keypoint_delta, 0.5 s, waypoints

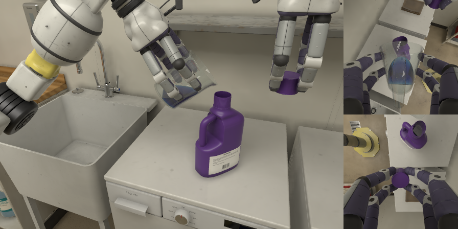R 275 219 554, 0 100 0, 36 0 93, 27, tips 30 -27 234, 29 26 234, -29 19 233, -29 -20 233. L 33 265 686, 56 83 1, -1 2 -100, 106, tips 30 66 234, 29 -66 234, -29 -63 234, -29 63 234. Camera 597, -1 49 87, 100 2 0

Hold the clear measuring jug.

R500500500505500514495500486t497524490i508464482m507481492r509521491 L521494499482513516482511488t500487498i500521498m500520497r500479498
